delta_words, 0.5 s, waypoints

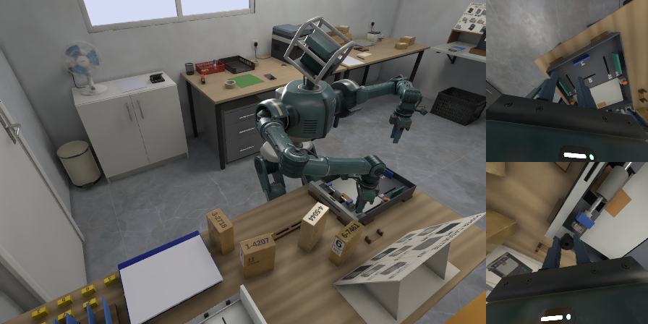R 450 804 745, 0 100 0, 20 0 98, 25. L 691 682 1057, 1 100 0, -20 0 -98, 35. Base. Camera 1673, -1 61 79, 100 2 0

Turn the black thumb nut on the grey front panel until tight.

R right 0 tipnear 1 cw 66 close 25 L right 0 B500500500
